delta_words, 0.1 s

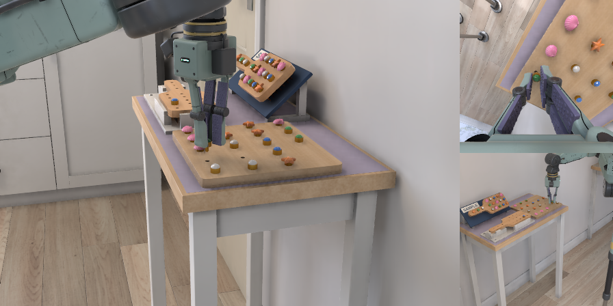R -36 273 849, 0 100 0, 66 0 75, 13. Camera 317, 0 34 94, 100 0 0

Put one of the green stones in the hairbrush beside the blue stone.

R left 7 up 26 away 24 tipaway 0 close 13
